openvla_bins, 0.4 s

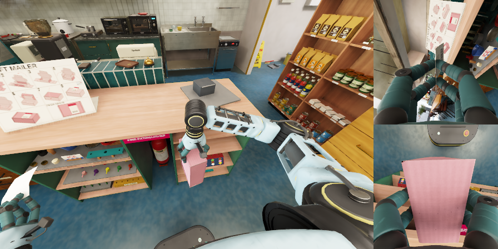R 26 123 528, 0 70 71, -94 24 -24, 64, tips 18 -38 131, 19 42 132, -19 41 132, -19 -37 131. L -513 232 373, -57 -69 44, 7 50 86, 0, tips 19 5 131, 19 -6 130, -19 -5 130, -19 7 130. Base. Head -20 45. Camera 1347, 0 -71 -71

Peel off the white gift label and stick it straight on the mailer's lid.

128 116 116 128 128 128 111 128 128 128 128 128 128 128 128 128 128 128 128 128 116 116 128 128 128 0 128 128 128 128 128 128 128 128 128 128 128 128 128 128 128 128 128
